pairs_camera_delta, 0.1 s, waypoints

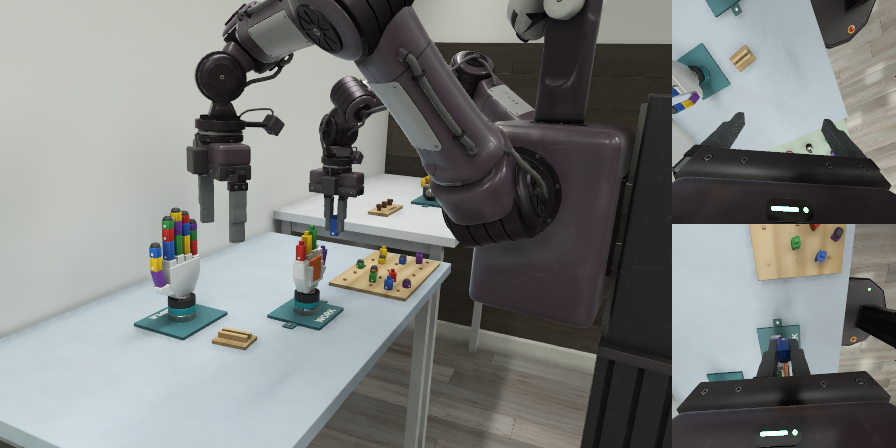R -3 4 1162, -4 97 24, 90 14 -40, 16. L -169 -1 782, -5 97 24, 54 23 -81, 110. Base. Camera 466, 5 -97 -24

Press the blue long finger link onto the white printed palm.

R: position x=-39 y=+7 z=-38 rotation rx=-0.1 ry=-0.1 rz=+0.3 grip=-16 | L: position x=+0 y=+0 z=-1 | base forward=+0 left=+0 turn_left=+0.0
